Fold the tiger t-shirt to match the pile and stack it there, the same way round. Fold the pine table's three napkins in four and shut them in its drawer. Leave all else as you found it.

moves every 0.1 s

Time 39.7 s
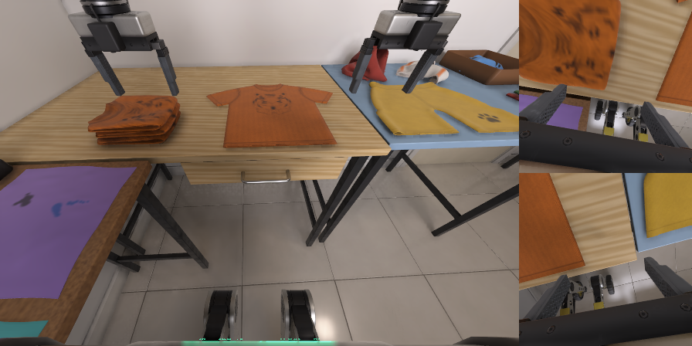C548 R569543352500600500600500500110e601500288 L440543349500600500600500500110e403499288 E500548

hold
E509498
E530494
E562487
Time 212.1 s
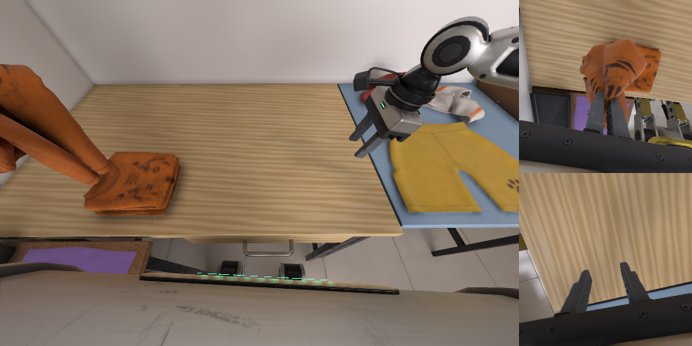C557 R559582326483598500502500600043e620522275 L395534309500600500600500492007e374511248 E502557

hold
hold
hold
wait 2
L514500502499504500500
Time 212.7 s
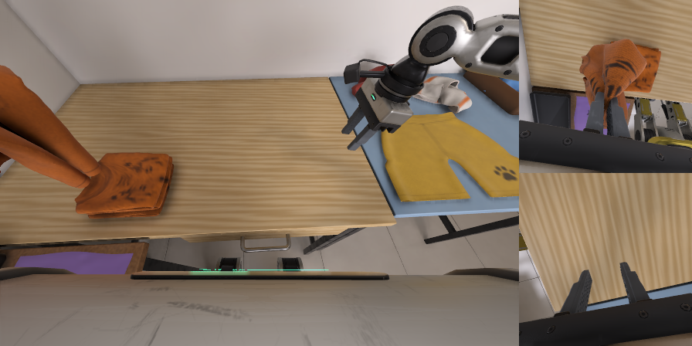C557 R557582327483598500499500600043e619522278 L393534307500600500600500494007e373511245 E500558

L527500504499508500500e503490509
L533499505499509500500e504490514
L533500505499509499500e505490515
L533500503498509499500e505491516
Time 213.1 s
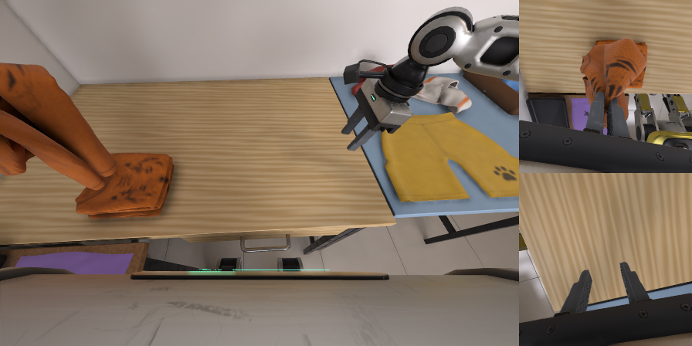C557 R557582327483599500499500600043e619522278 L406534309500600498598500482007e375507251 E500558

L532500502499509499500
L532500502499509499500
L533500502499509499500
L533500501498510499500
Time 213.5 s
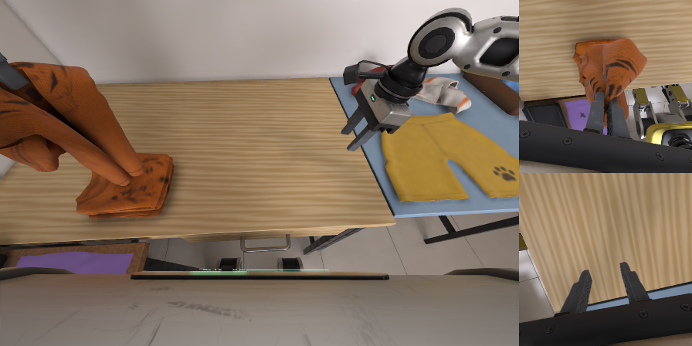C557 R557582327483599500499500600043e619522279 L421535310500600496595499468007e378501257 E500558

L532500501498510499500
L532500501499509499500
L533500500499509499500e514483514
L533499500499509499500e516482514
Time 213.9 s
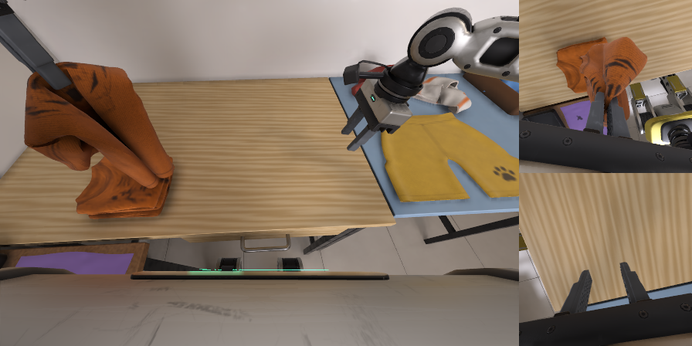C557 R557582327483599500499500600043e619522278 L435535310500600494589497455007e384494264 E500558

L532499500499510499500
L533500499498512499500
L535501498498514498500
L536501497497514497500
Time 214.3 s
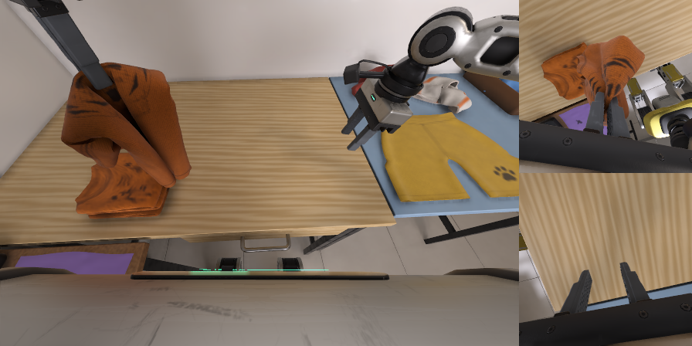C557 R557582327483599500499500600043e619522278 L450535309500600491580495440007e392488272 E500558

L537501495497514497500e521489517
L538502494497515497500e523488517
L539502492498515497500
L539503491498514497500
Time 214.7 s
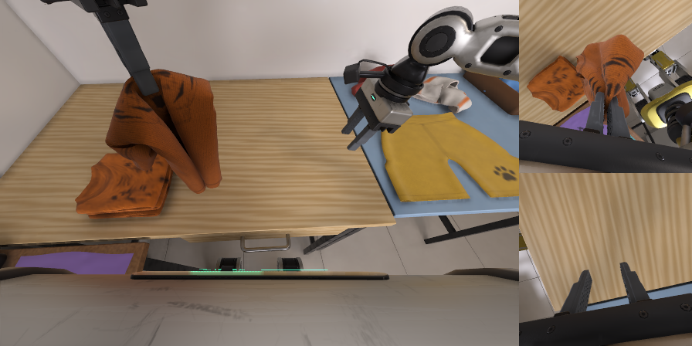C557 R557582327483599500499500600043e619522279 L467535307501599487564489424007e402483280 E500558

L538503490497514497500
L537504490497515497500e527495517
L536504490497515497500e528495516
L534504488497515497500e527498515
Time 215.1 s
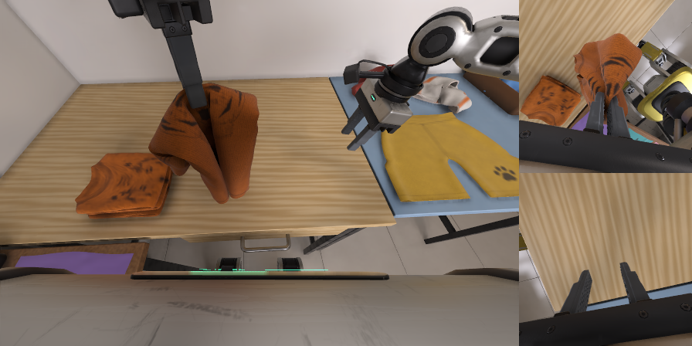C557 R557582327483599500499500600043e619522279 L483537302502598482545483412007e414481288 E500558

L532505488498514497500
L529506488498514498500
L526505488497515497500
L522505488497515497500
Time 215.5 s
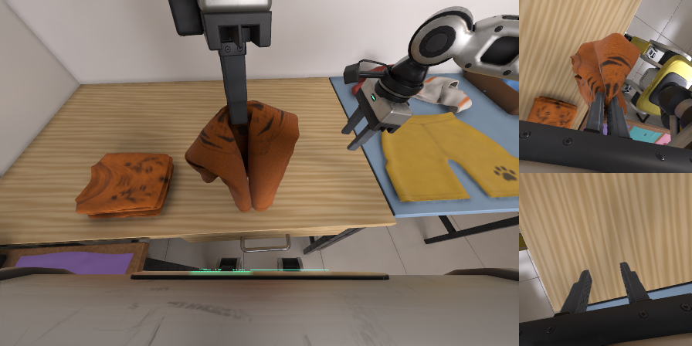C557 R557582327483599500499500600043e619522278 L496539297501598478524479405007e425482294 E500558

L519506488497514497500
L516508487497510498500e515502506
L514511485497506498500
L512513483497504498500
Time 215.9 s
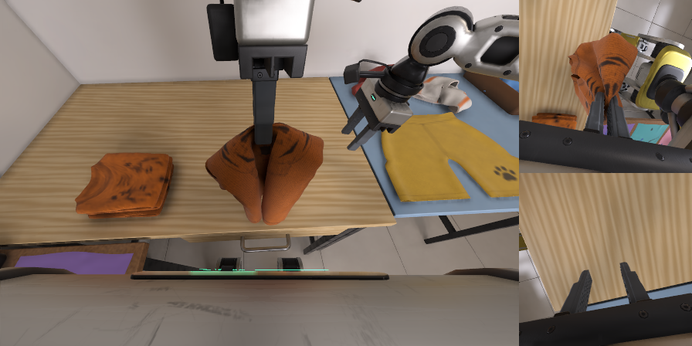C557 R557582327483599500499500600043e619522278 L503543291500596474508474404007e432483297 E500558

L510514483497504499500
L508512486497504499500
L506508490497504498500
L502504495498503499500
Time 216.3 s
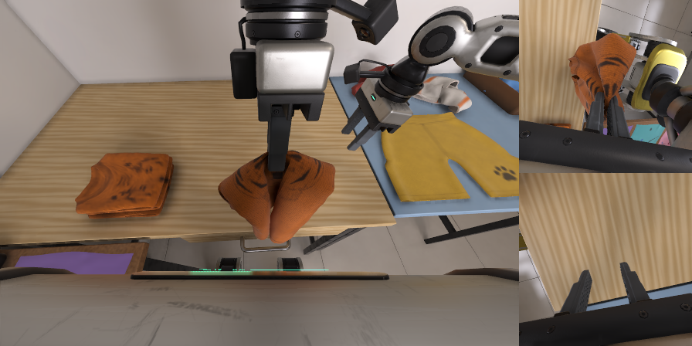C557 R557582327483598500499500600043e619522278 L507548285500595469502469405007e435486300 E500558

L500501498
L500500500
hold
hold
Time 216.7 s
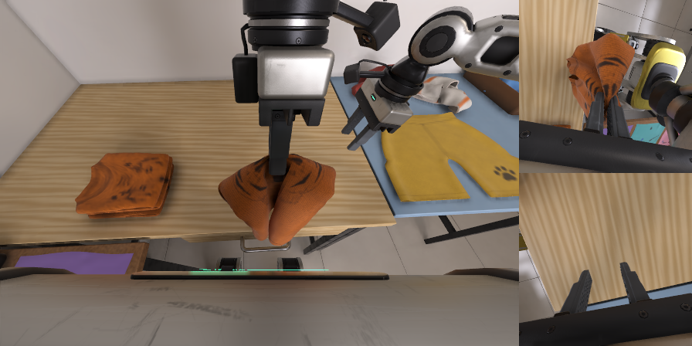C557 R557582327483598500499500600043e619522278 L507548284500595469501469405007e436486300 E500558

hold
hold
hold
hold
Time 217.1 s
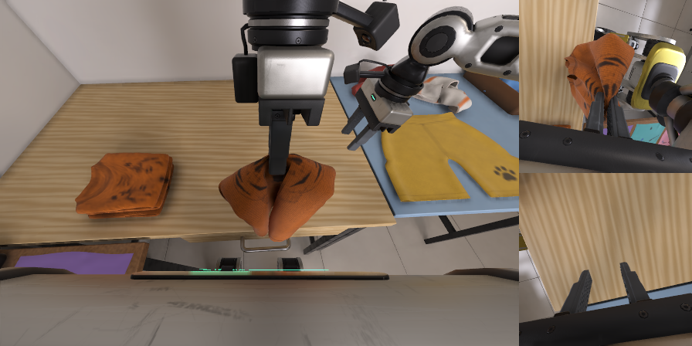C557 R557582327483598500499500600043e619522278 L507548284500595469501469405007e436486300 E500558

hold
hold
hold
hold
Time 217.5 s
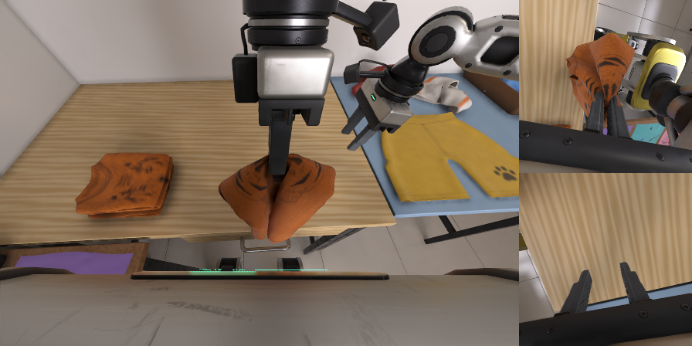C557 R557582327483598500499500600043e619522278 L507548284500595469501469405007e436486300 E500558

hold
hold
hold
hold
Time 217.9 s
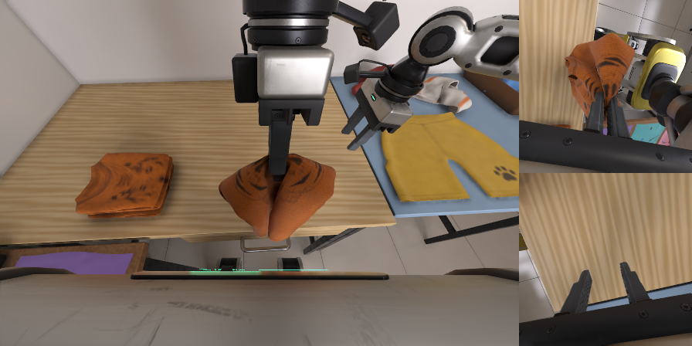C557 R557582327483598500499500600043e619522278 L507548284500595469501469405007e436486300 E500558

hold
hold
hold
hold
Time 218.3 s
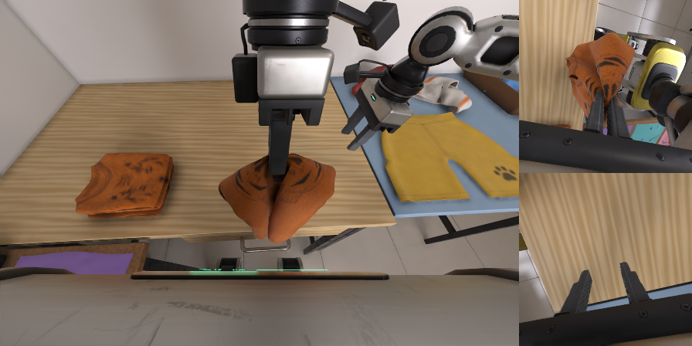C557 R557582327483598500499500600043e619522278 L507548284500595469501469405007e436486300 E500558

hold
hold
hold
hold
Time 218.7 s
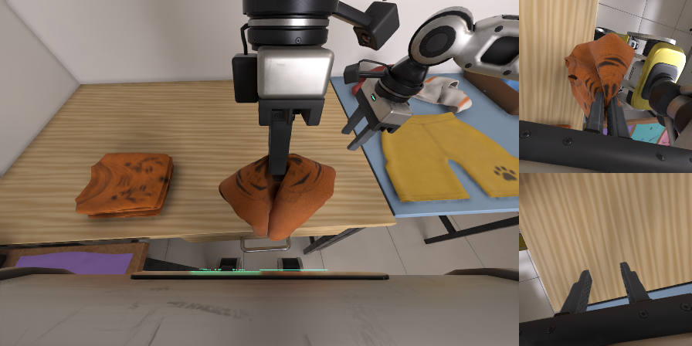C557 R557582327483598500499500600043e619522278 L507548284500595469501469405007e436486300 E500558

hold
hold
hold
L500505505
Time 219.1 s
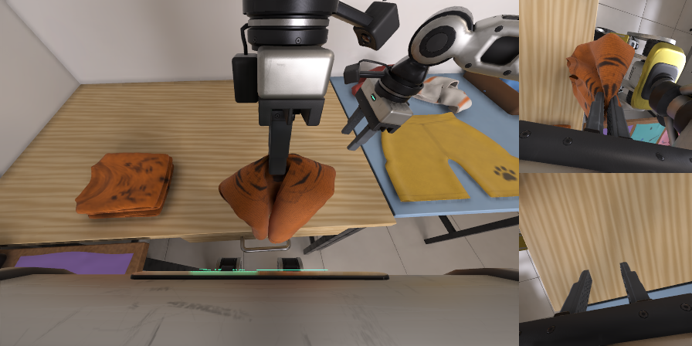C557 R557582327483598500499500600043e619522278 L507548284500595469501469405007e436486300 E500558

L500510510
L500513512
L500513513e501505504
L500514514
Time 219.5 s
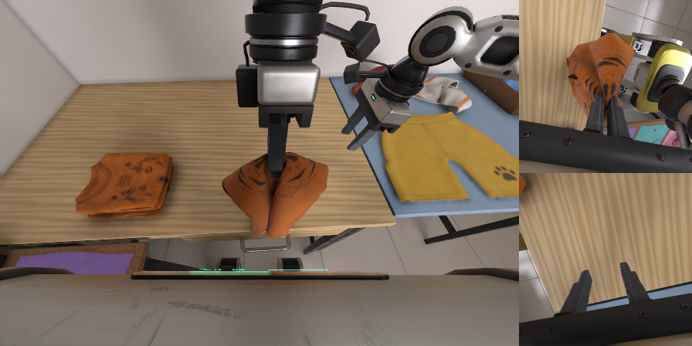C557 R557582327483598500499500600043e619522278 L507554289500595469501469405007e436489302 E500558

L500515515
L500516516499500500500
L500517517498500500500
L500519518498500500500
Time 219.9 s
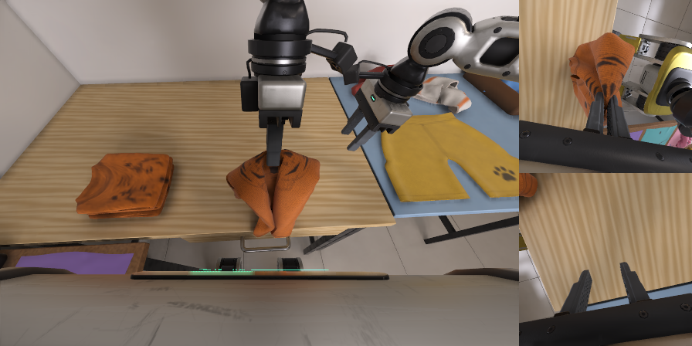C557 R557582327483598500499500600043e619522278 L507561296500594467501467406007e437495305 E500558

L500520519498500500500
L500521520497500500500e505514506
L500522521497500500500
L500522521498500500500
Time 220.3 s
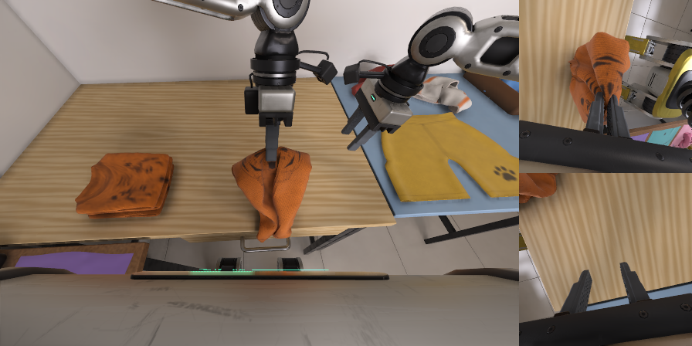C557 R557582327483599500499500600043e619522278 L507570305500593463501463407007e439502308 E500558

L499522520498500500500
L499521519497500500500
L500520518
L500519517498500499500
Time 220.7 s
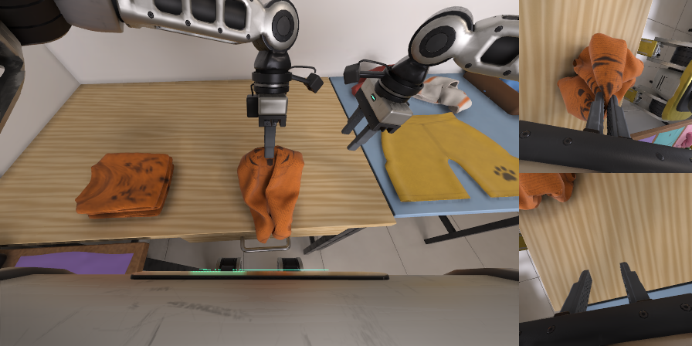C557 R557582327483599500499500600043e619522278 L507579314500591460501460409007e442510311 E500558

L500518517498500499500
L500517517498500500500
L500517516498500500500e512514503
L500517515498500500500e512513502
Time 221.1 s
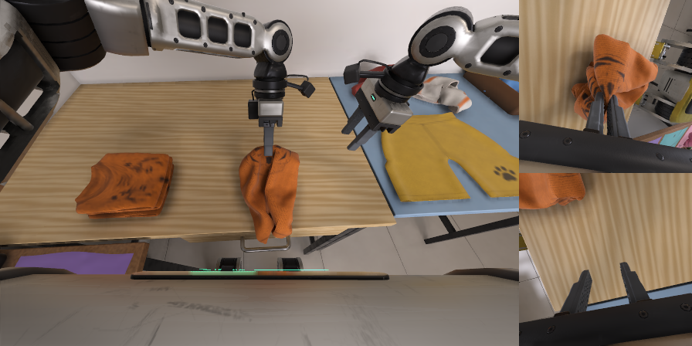C557 R557582327483599500499500600043e619522278 L507587321500590456501456410007e446517312 E500558

L500517515498500500500e511514501
L500516515498500500500
L500516515498500500500
L500516514498500500500
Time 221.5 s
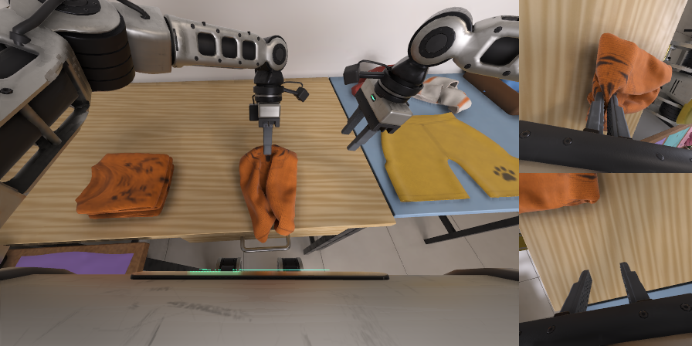C557 R557582327483599500499500600043e619522278 L507594328500588453501453412007e451524313 E500558

L500515513498500500500
L500514513498500500500
L500513512
L500509508
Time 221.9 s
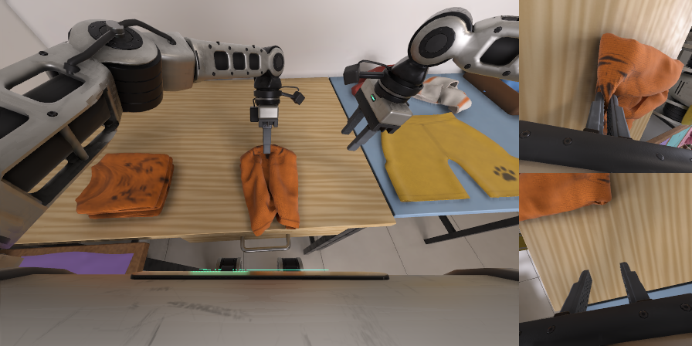C557 R557582327483599500499500600043e619522278 L507600333500587450501450413007e458532312 E500558

L500503503500500500500
hold
hold
hold
L500501503
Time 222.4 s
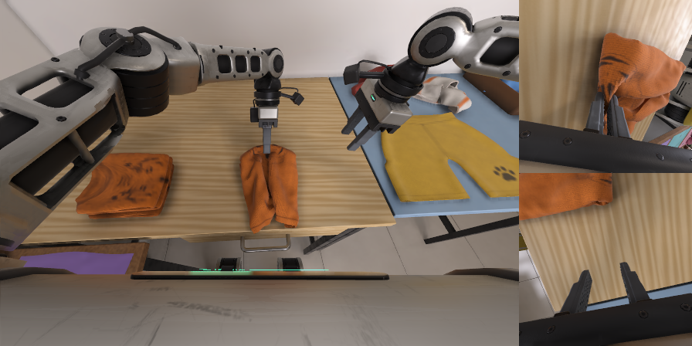C557 R557582327483598500499500600043e619522278 L507601334500587450501450413007e459533312 E500558

L500502506
L500502506
L500501505500500500508
L500500505
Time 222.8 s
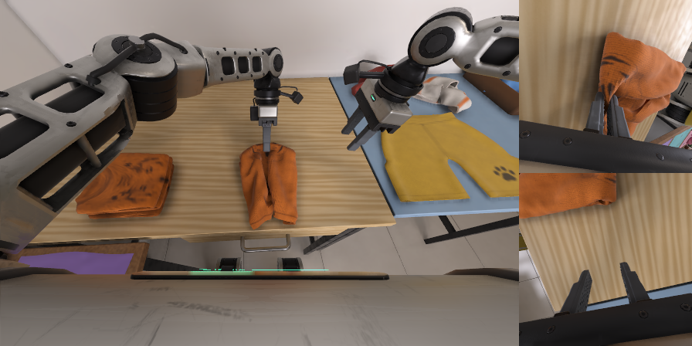C557 R557582327483599500499500600043e619522278 L507602336500587450501450413015e462534311 E500558

L500499504500500500514
L500498503
L500497502500500500515
L500496501
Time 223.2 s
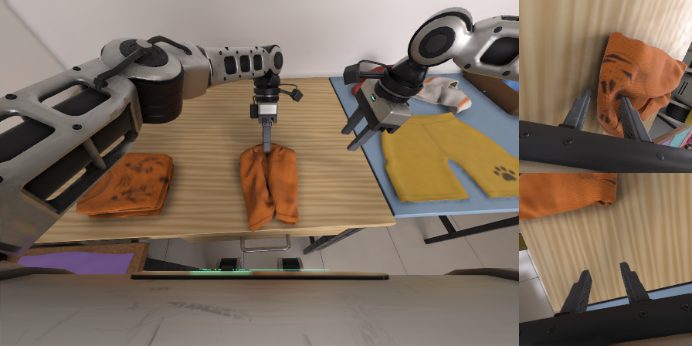C557 R557582327483599500499500600043e619522278 L507601338500587450501450413044e464535310 E500558

L500495501
L499492501503500500500
L499489501507500500500
Re500501500 L497483500508500500500e479474505
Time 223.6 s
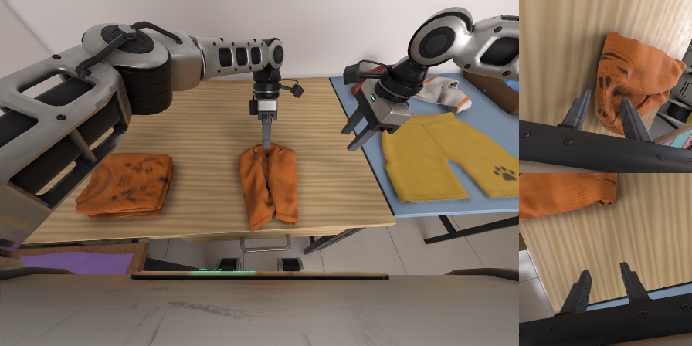C557 R557582327483598500499500600043e619522278 L507598338500589454501454411044e459530312 E500558

L496479498507500500500e479472503
L495476497507500500500e479471501
L495475497507500500500
L497483498504500500500
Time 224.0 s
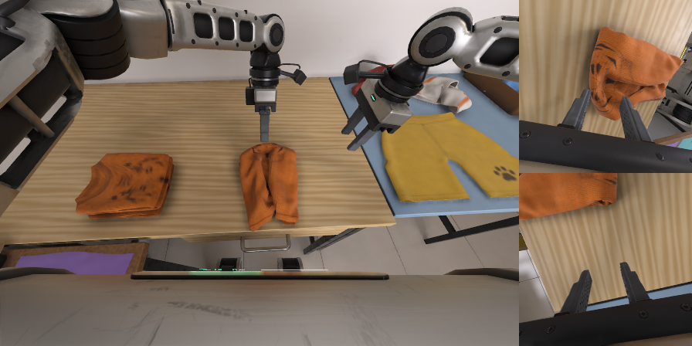C557 R557582327483598500499500600043e619522278 L505588337500594465501465406044e450518312 E500558

hold
L500500500500500500500
hold
hold
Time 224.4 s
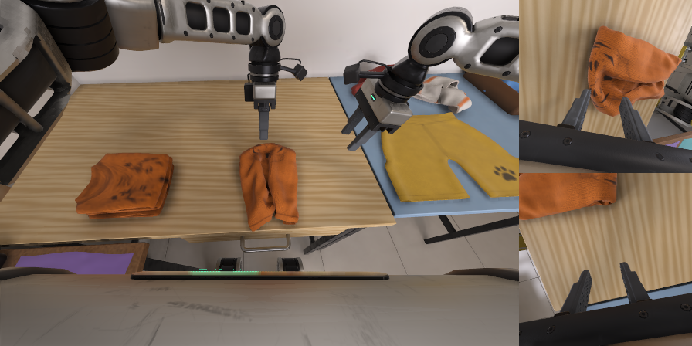C557 R557582327483598500499500600043e619522278 L504586337500594466501466406044e449517312 E500558

R490500488500500501500 L495501483502500498500
R481501476500500502500 L490501466505499496500
R477501471500500502500 L488500460506499495500
R478501473500500503500 L490500461505499495500e466483492
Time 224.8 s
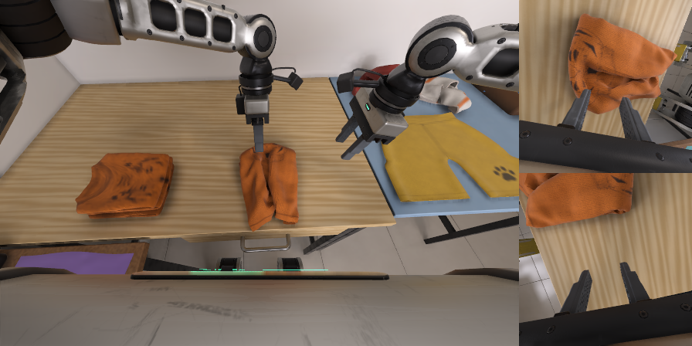C557 R550582319481598500499500600043e620522278 L501586325505596472500472404044e437512311 E500558

R480502475 L492501463505499495500e471484491
R481503476500500502500 L492500466505499495500e475488491
R481503477499500503500 L492500469505499494500e479490491
R483503479499500503500 L493501471505499495497
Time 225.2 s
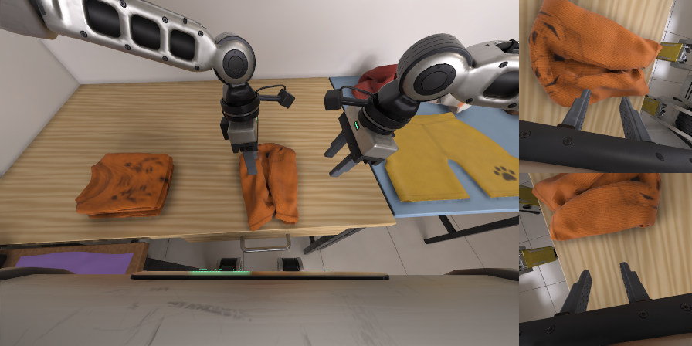C557 R542583308477597500499500600043e620523278 L497587310513597480499480402044e425506307 E500558

R484504481500500502500 L494502473505499495500
R485505481500500502500e497499505 L495502476506500495500
R485505483500500503500 L496502479506500495500
R487505485500500503497 L498501481505499495500
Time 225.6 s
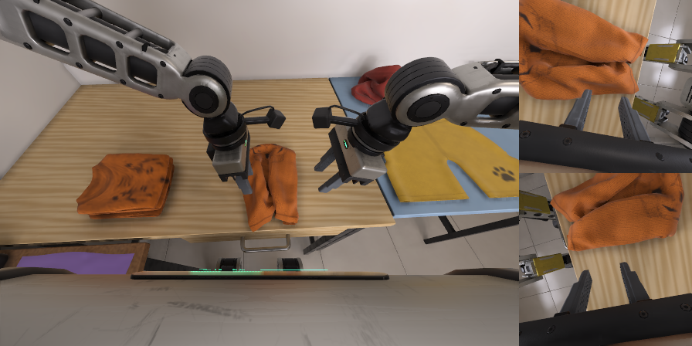C557 R535586300473596500500500600043e618524280 L495588300521597489499489401041e419503304 E500558

R488505486 L498502483505499495500
R489505487500500502500 L498502486506499495500
R489505489500500503500 L499502489506499495500
R491506491 L500502491505499495500e498496496
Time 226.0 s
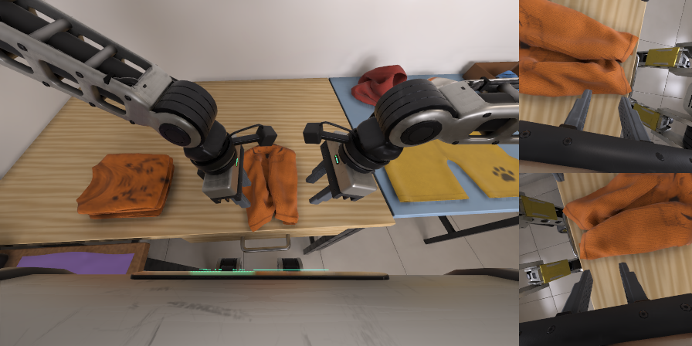C557 R530588295470595500500500600040e617526283 L495589293529596498500498400041e416501302 E500558

R492507492500499501500 L501505493
R493508492 L501507493
R494510493 L502510495
R495510495 L502511496
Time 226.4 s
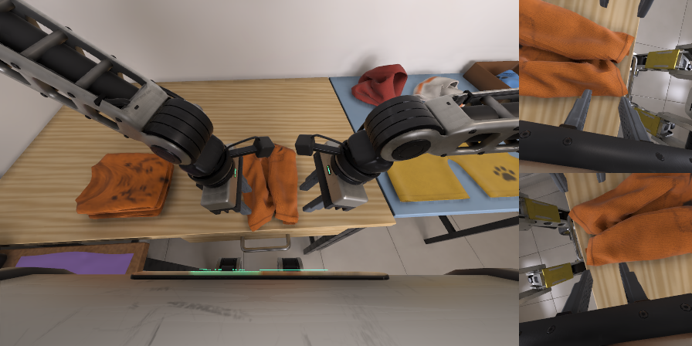C557 R527591291469595500499500600040e615528285 L495591290531595500501500400041e418501303 E500558

R497506498e498499504 L501507498
R499502500
L500500500
hold
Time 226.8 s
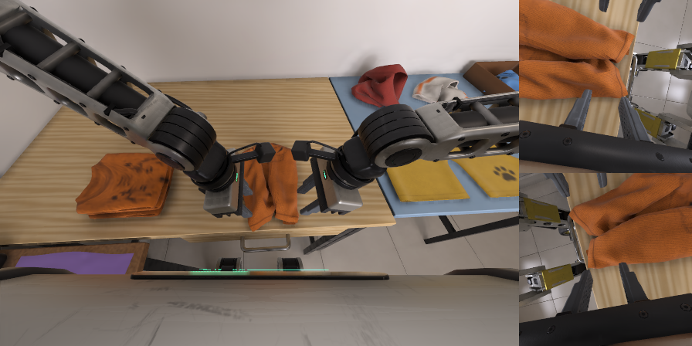C557 R526593291469595500499500600040e614528286 L495593290531595500501500400041e419502303 E500558

R500502500 L501502500
R497511499500502500500 L503511498500496500500
R494520498500503500500 L505520496500491500497
R493522498500503500500 L506522496500489500500
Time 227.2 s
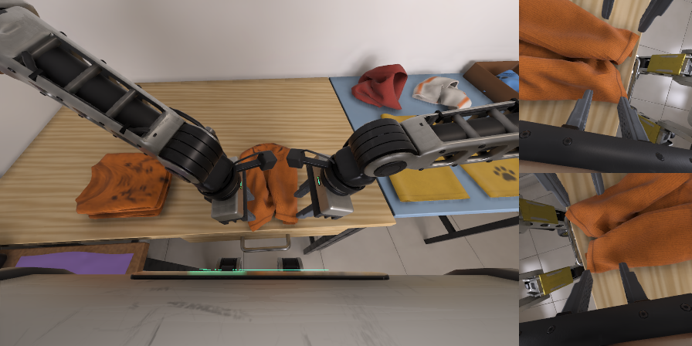C557 R524599290469595501502500600040e612531288 L497599289531595502509500400038e421507306 E500558

R493520499500503501497 L505520497500489500500
R495516499500503501500 L504516497500489500500
R497513499500503500500 L502512498500490500500
R499509500 L501509500501494500500e504510503
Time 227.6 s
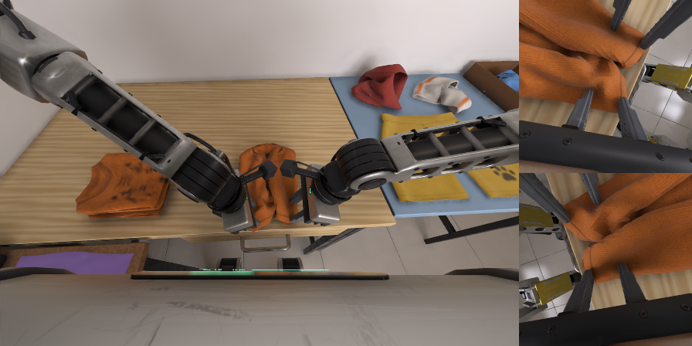C557 R522605290469595502506500600037e610536290 L498605288530595507524499403038e424517309 E500558

R500507501 L500507500
R500505500 L500505500500500500500
R500503500 L500504500
R500502500
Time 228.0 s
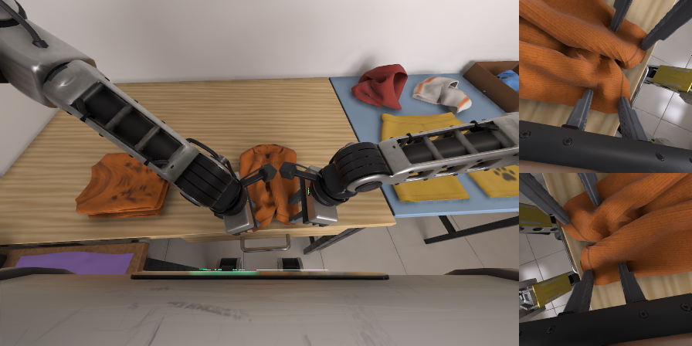C557 R522607290469595502506500600037e609537290 L499607288530595508525500403038e425519310 E500558

hold
hold
R500501500500500500495 L500501500500500500494
hold
hold
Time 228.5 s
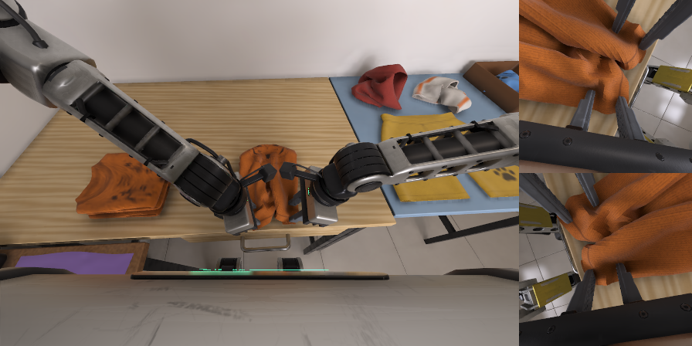C557 R522607290469595502506500600032e609537290 L499607288530595508525500403032e425519310 E500558

hold
R500501500500500500495 L499501500499500500495
hold
hold
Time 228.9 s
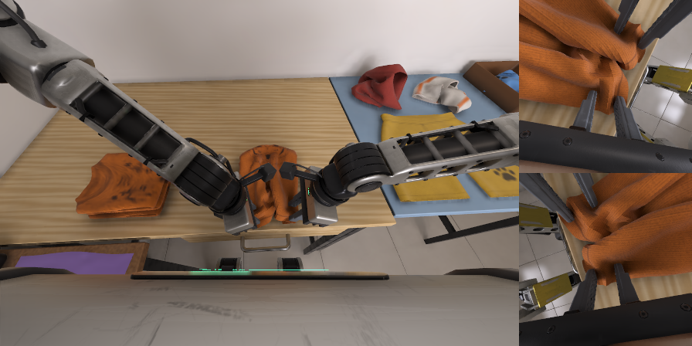C557 R522607290469595502506500600027e609537290 L498607288530595507525500403027e425519310 E500558

hold
R500501501500500500495 L500501500500500500495
hold
hold
hold
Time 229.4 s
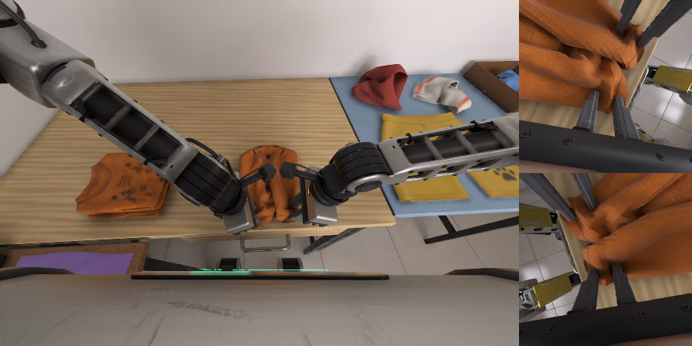C557 R522607290469595502506500600023e609537290 L498607288530595508525500403022e425519310 E500558

R501501500500500499495 L500501499500500501495
hold
hold
hold
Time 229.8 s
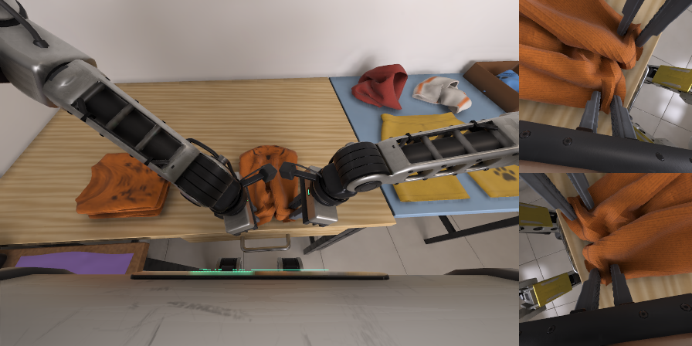C557 R522607290469595502506500600018e609537290 L499607288530595508525500403017e425519310 E500558

R500501500500500500494 L500501500500501500495
hold
hold
hold
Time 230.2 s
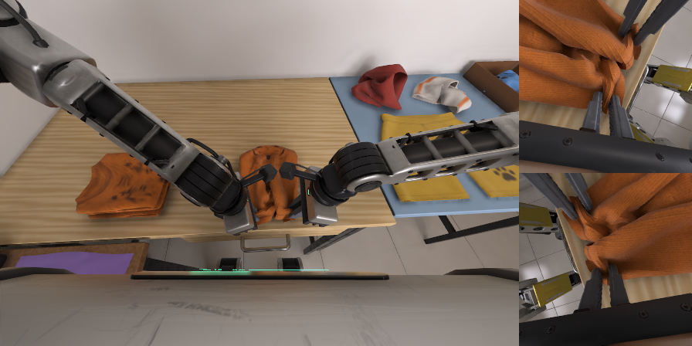C557 R522607290469595502506500600012e609537290 L499607288530595508524500403012e425519310 E500558

R500501501500500500494 L499501500500500500494
R500501501500500500494 L499501500500500500494
hold
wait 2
R500501500500500500490
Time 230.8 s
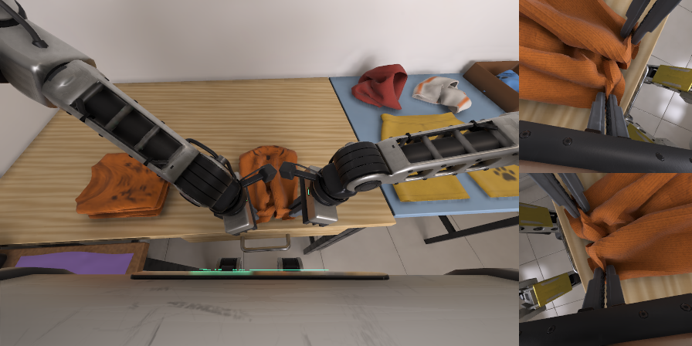C557 R522607290469595502506500600005e609537290 L498607288530595508524500403004e425519310 E500558

hold
hold
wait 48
R500496502 L498496502499502500500
R501490505499499500500 L497491504498504500500
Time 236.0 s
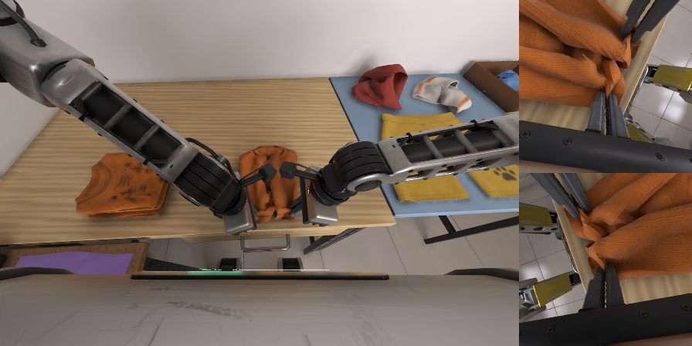C557 R522606290469595502506500600004e609537290 L498606288530595507523500403004e425518309 E500558

R501487506 L497488505498504500500
R500486507498498500500 L497486506498504500500
R500486507 L497485508499505500500
R501485509498499500500 L497485509499505500500
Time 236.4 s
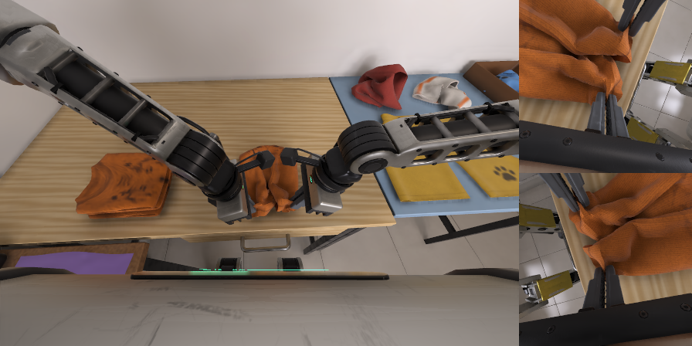C557 R522600293469595499504503600004e610533290 L497601291530595503517497401004e422509307 E500558

R501484510498499500500 L497485510498504500500
R501483512 L497483512
R501481514499499500500e500486501 L497481515499502500500e491482490
R501479515 L496479517499502500500e489484489
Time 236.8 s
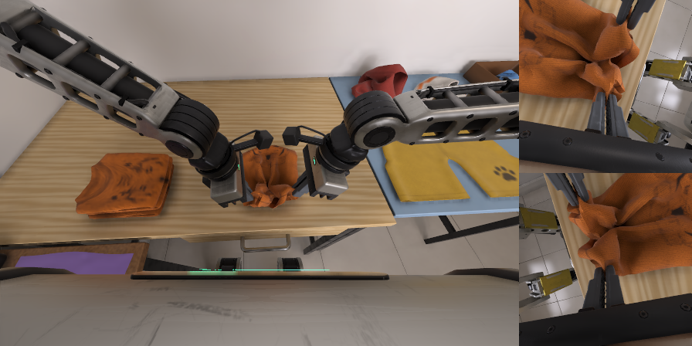C557 R523593298469595496502505600004e610527290 L495593296530595499512495401004e418502303 E500558

R500478517499499500500 L496478518499502500500
R500477519 L496477520499503500500
R501476520499499500500 L497477522499503499500
R501476520 L497476523499502499500
